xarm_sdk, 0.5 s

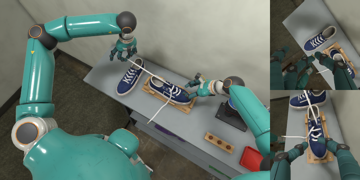R 534 -101 938, -1 61 -79, 100 -7 -6, 34, tips 0 -25 145, 12 14 146, -12 37 146. L 489 219 1059, 1 19 -98, 77 -63 -11, 30, tips 0 7 144, 12 -72 146, -12 -6 146. Base. Camera 144 -131 1693, 31 31 -90, 54 -84 -10
right.set_servo_cartesian([534.4, -101.4, 938.2, -175.7, -37.6, 83.4])
right.set_gripper_position(230)
right.move_thumb(0.0, -25.4, 145.3)
right.move_index(11.5, 14.2, 146.5)
right.move_middle(-11.5, 37.4, 146.5)
left.set_servo_cartesian([488.9, 218.8, 1058.9, -173.4, -8.8, 49.9])
left.set_gripper_position(199)
left.move_thumb(0.0, 7.3, 144.4)
left.move_index(11.5, -72.3, 146.2)
left.move_middle(-11.5, -6.5, 145.7)
base.move(0.0, 0.0, 0.0)

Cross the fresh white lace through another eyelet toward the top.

right.set_servo_cartesian([534.5, -101.3, 938.4, -175.7, -37.6, 83.5])
right.set_gripper_position(260)
right.move_thumb(0.0, -33.7, 145.3)
right.move_index(11.5, 5.5, 142.5)
right.move_middle(-11.5, 38.0, 146.5)
left.set_servo_cartesian([489.0, 218.8, 1058.7, -173.4, -8.8, 49.9])
left.set_gripper_position(196)
left.move_thumb(0.0, 6.5, 144.4)
left.move_index(11.5, -72.5, 146.1)
left.move_middle(-11.5, -5.8, 145.4)
